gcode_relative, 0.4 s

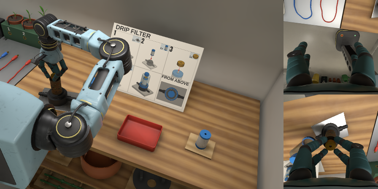R 445 20 161, 0 0 -100, 25 97 0, 15, tips 18 -16 131, 19 16 131, -19 16 131, -19 -16 131. L 287 330 233, 0 0 -100, 0 -100 0, 112, tips 19 66 131, 19 -66 131, -19 -66 131, -19 66 131. Base. Camera -304 -441 896, 71 9 -69, 23 -97 11

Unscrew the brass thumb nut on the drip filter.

T1 G91 G1 X-0.1 Y-0.4 Z0.0 A0.1 B-0.6 C-44.7 S15.3
